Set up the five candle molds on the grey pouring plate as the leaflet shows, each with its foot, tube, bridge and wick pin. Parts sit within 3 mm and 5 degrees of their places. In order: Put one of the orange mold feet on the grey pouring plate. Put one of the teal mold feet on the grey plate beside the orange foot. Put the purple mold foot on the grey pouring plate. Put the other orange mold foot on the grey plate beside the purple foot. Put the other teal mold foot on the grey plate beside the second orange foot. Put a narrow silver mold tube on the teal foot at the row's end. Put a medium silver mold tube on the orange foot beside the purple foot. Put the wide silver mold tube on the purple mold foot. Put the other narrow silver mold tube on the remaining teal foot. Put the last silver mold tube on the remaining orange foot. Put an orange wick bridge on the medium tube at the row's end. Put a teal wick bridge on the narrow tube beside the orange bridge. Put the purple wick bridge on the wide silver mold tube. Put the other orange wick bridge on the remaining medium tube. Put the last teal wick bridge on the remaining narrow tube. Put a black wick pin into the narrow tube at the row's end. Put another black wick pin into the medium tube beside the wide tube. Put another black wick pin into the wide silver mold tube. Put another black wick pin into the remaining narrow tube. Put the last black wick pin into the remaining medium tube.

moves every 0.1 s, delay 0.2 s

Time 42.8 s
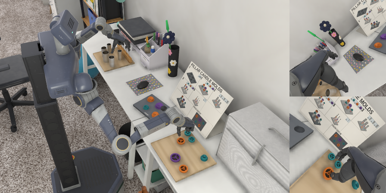C540 R550810536499600500581501558048t515515625i524578625m507578625r490540566l479539560e464767480 L452760682500600500406500465096t515512623i523394624m506394625r490460566l478461560e367754694

R530496460499512500500e511489503
R529496461499512499500e513488504
R527499463500511499500e512489506
R523502467500510499500e512492508
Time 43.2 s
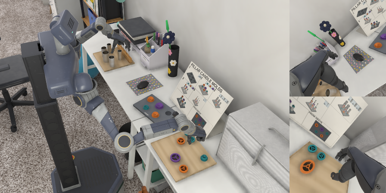C540 R564809518499600500591501542048t515515625i524578625m506578625r490540566l479539560e468762481 L452760681500600500406500465096t515512623i523394624m506394625r490460566l478461560e367755695

R514508479499508499500e509496506
R506512491499506500500
R501508498
R499502500500501499500
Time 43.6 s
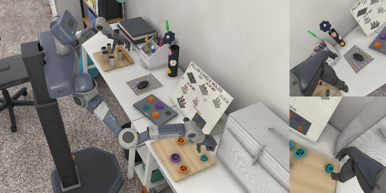C540 R572811507500600500595500530048t515515625i524578625m506578625r490540566l479539560e472760483 L452760681500600500406500465096t515512623i523394624m506394625r490460566l478461560e367755694

hold
hold
R499507501t500502500i500499500m500499500
R499515501t501507499i499497500m500497499r500500499l500500499
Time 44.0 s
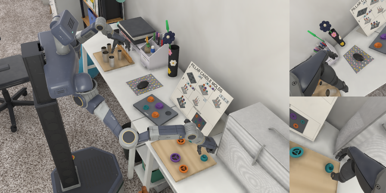C540 R573813506500600500596500527048t515515625i524578625m506578625r490540566l479539560e472761484 L452760682500600500406500465096t515512623i523394624m506394625r490460566l478461560e367754695

R499518501t500504500i500497500m500497500r500500501l500499500
R499517500t500504500i500498500m500498500r501500500l500499500
R499515500t500509498i500495499m500495499r500500498l500500498
R499511500t500502500i500498500m500499500r500500499l500501500
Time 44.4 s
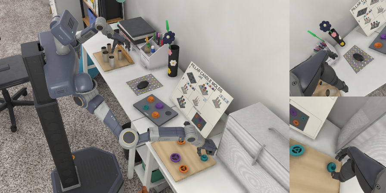C540 R573819506500600500596500527041t515520624i524576625m506576625r490540566l479539559e472764486 L452760682500600500406500465096t515512623i523394624m506394625r490460566l478461560e367754695

R499506500t500498500m500499500r500500501
Rm500501501
Rr500500501
hold
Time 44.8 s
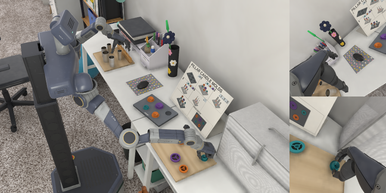C540 R573824506500600500596500527036t515523624i524573625m506574625r490540565l478539559e472765487 L452760682500600500406500465096t515512623i523394624m506394625r490460566l478461560e367754694

Rt500504500i500496500m500496500
R499499500501500500500i500495500m500495500
Rt500504500i500495500m500495500
R499499500500499500500t500503500i500495500m500495500
Rt500503500i500495500m500495500
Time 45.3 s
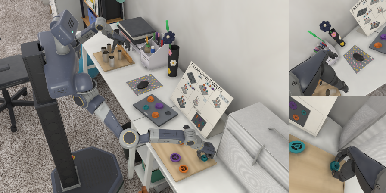C540 R573824506500600500596500527032t515523624i524570625m506571625r490540566l478540559e472765487 L452760682500600500406500465096t515512623i523394624m506394625r490460566l478461560e367754694

Rt500499500i500495500m500499500
Rt500501500i500499500m500499499
R499500500500499500500t500508498i499497499m500496498r500500499l501500499
Rt501515497i499495498m500493498r500500497l501500497
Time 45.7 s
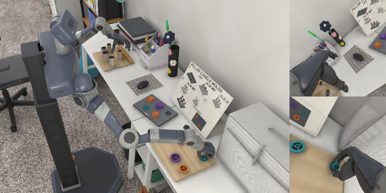C540 R573824506500600500596500528028t515523624i524565626m506567626r490540566l478540559e472765487 L452760682500600500406500465096t515512623i523394624m506394625r490460566l478461560e367754694

R499499500t501510498i499496499m500496499
R499497500500499500500t501511498i499495499m499495499r500500497
R499490500r500500497l500500498
R497482502500498500500m500495498l500500498
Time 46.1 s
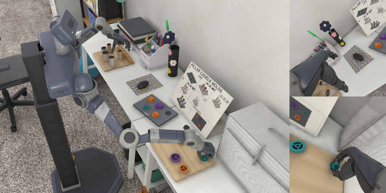C540 R573824506500600500596500529025t515526624i524565625m507566625r490540563l479540557e472765487 L452760682500600500406500465096t515512623i523394624m506394625r490460566l478461560e367754694

R490482516500496500500r500500497l500500498
R484485532500495500500r500500497l500501498e493502494
R480490541500495500500e493504495
R478494545500494500500t501513497i499493498m499494498r500501498l500501498e494505498
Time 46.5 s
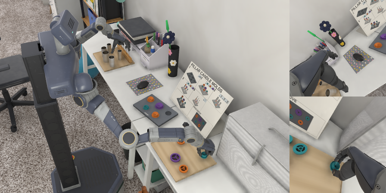C540 R570817511500600500594500534025t515526624i523565626m506566625r490540560l479540554e470764485 L452760681500600500406500465096t515512623i523394624m506394625r490460566l478461560e367754695

R477495546501494500500t501514496m499493497r500501498l500501498e496506501
R477494546501494500500t502516495i499492497m500492497e499505503
R477495546500494500500t502516496r499501499
R477495546500494500500t501513497i499493498m500494498l500501499
